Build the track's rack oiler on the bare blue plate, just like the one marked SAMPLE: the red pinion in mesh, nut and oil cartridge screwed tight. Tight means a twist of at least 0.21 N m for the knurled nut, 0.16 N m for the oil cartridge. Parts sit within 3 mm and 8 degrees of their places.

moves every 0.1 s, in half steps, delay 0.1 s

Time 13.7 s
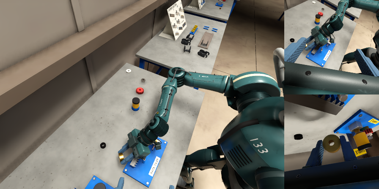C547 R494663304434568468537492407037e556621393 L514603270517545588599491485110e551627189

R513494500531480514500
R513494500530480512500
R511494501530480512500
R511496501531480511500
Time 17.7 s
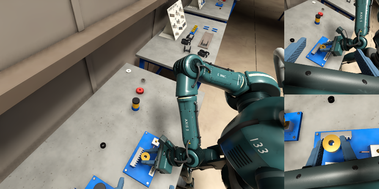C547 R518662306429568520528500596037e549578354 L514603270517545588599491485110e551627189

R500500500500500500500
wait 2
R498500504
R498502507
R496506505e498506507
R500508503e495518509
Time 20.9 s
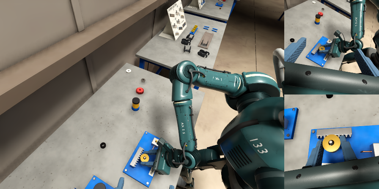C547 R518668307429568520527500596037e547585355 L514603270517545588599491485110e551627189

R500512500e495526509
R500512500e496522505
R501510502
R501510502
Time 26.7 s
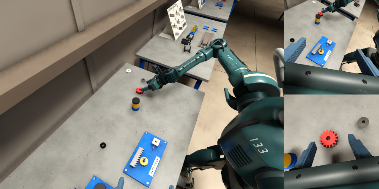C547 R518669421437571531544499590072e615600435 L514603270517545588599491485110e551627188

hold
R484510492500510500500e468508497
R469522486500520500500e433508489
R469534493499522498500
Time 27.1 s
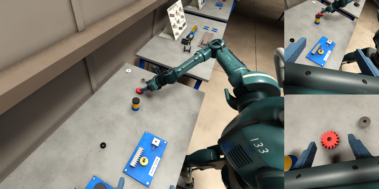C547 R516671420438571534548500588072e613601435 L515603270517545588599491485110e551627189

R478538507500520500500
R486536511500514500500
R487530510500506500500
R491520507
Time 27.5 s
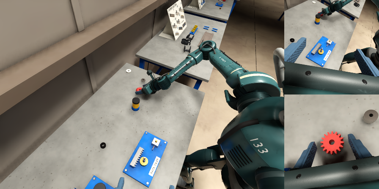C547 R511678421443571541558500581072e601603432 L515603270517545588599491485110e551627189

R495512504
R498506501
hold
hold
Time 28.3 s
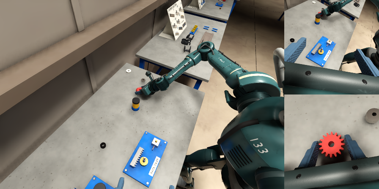C547 R510681422443571541559500581054e599604432 L515603270517545588599491485110e551627189

hold
hold
hold
R500498500500500500504
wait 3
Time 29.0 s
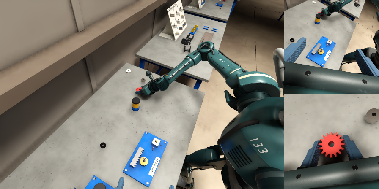C547 R510681422443571541558500581052e599604432 L515603270517545588599491485110e551627189

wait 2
R500470497
R499436493500498500500
R501416472500496500500
R503416449500494500500
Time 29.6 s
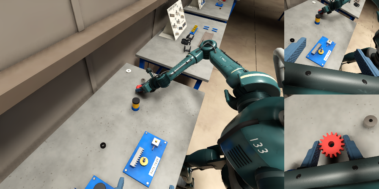C547 R510672421443571541558500582052e601602432 L515603270517545588599491485110e551627189

R502430425500492500500
R504448408500490500500e471474489
R504462398500490500500
R504470395500492500500
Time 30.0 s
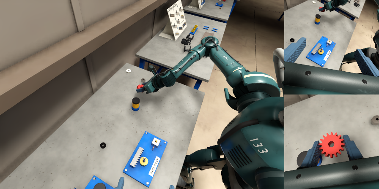C547 R511658404440571537552500585052e600597432 L515603270517545588599491485110e551627189

R505478392499492498500
R506484391499490498500
R507488388500490500500
R505490389500490500500e422488449
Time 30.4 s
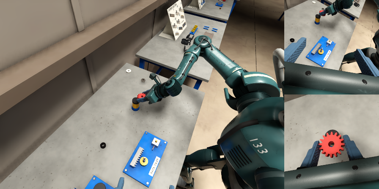C547 R513653381438571533547500588052e587594426 L515603270517545588599491485110e551627189

R505494389500490500500e421484437
R506496391500492500500e424492435
R506500391500490500500e428500427
R505500389499490498500
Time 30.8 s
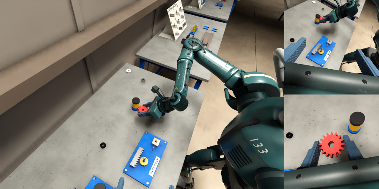C547 R514652357435571529541500591052e570592413 L514603270517545588599491485110e551627189

R505504389499490498500
R507504388500490500500
R508508390500490500500
R508510390500490500500
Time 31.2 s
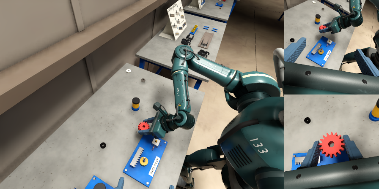C547 R515653333434571524534500594052e556593396 L514603270517545588599491485110e551627189

R506516394500490500500
R505522399500492500500
R504528424498494501500
R503532452498494501500
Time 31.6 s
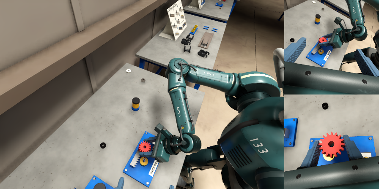C547 R516657311433571520528499596052e547597375 L514603270517545588599491485110e551627189

R501522479
hold
R500500500
hold
R500500500
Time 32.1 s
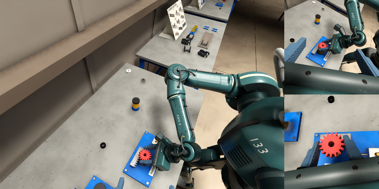C547 R517660307432571518526500597052e546600369 L515603270517545588599491485110e551627189

R502502499
R503506498
R502510499
R500512500
R500512500
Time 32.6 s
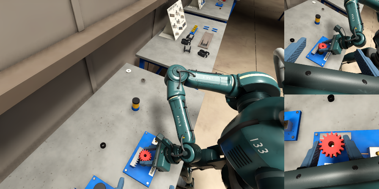C547 R517662307432571518526500596052e546601369 L515603270517545588599491485110e551627189

R500510500
R500510500
R500512500
R500512500
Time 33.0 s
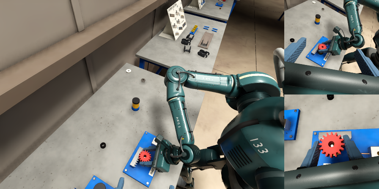C547 R517664307432571518526500596052e546602368 L515603270517545588599491485110e551627189

R500510500
R500510500
R500512500
R502512499
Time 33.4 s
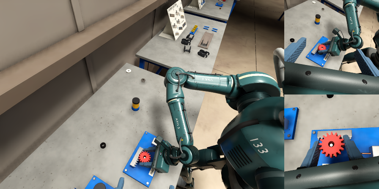C547 R517666307432571518526500596052e546603368 L515603270517545588599491485110e551627189

R502512499
R500512500
R498512501
R500510500
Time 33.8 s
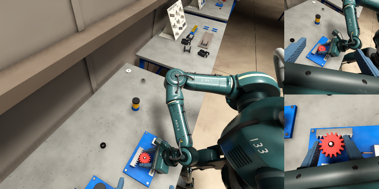C547 R517669307432571518526500597052e546605368 L514603270517545588599491485110e551627189

R500510500
R498512501
R498512501
R500512500
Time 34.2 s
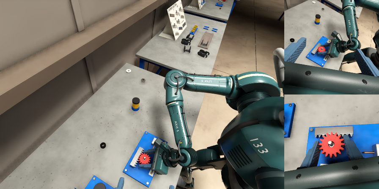C547 R517671307432571518526500597052e546606367 L515603270517545588599491485110e551627189

R500512500
R500510500
R501506502
R501506502
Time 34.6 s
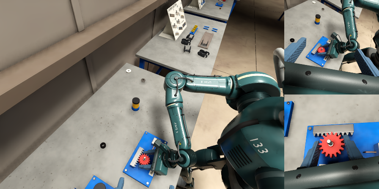C547 R517674307432571518526500596052e546608367 L515603270517545588599491485110e551627189

R498506501
hold
R500500500
hold
hold
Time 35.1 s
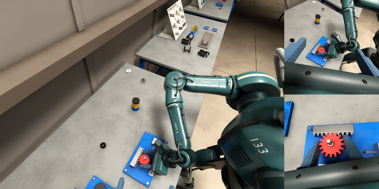C547 R517673307432571518526500597052e546608367 L514603270517545588599491485110e551627189

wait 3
R498500501500500500510
hold
hold
R500500500
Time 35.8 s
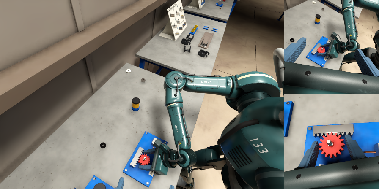C547 R517674307432571518526500597062e546608367 L515603270517545588599491485110e551627189

R500498500
R500476500
R498446504500500500494
R488436527500502500500
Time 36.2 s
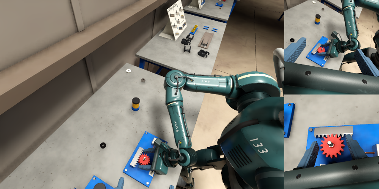C547 R517670307432571518526500597062e546607367 L514603270517545588599491485110e551627189

R477442558500506500500
R472458585500506500500
R473472599501506502500
R476482605501508502500
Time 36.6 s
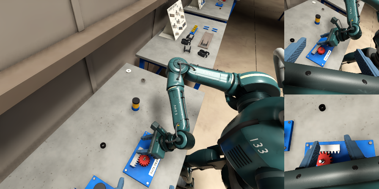C547 R512659321432571521529500596056e548599379 L514603270517545588599491485110e551627189

R478488608501508502500
R481494609501506502500
R482496610501506502500
R481498609501508502500
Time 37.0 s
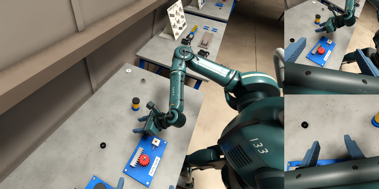C547 R508657344433570525534500594056e557595399 L514603270517545588599491485110e551627188

R484500609501508502500e558488569
R484502609500508503500
R485502611500508503500
R485504611501508502500
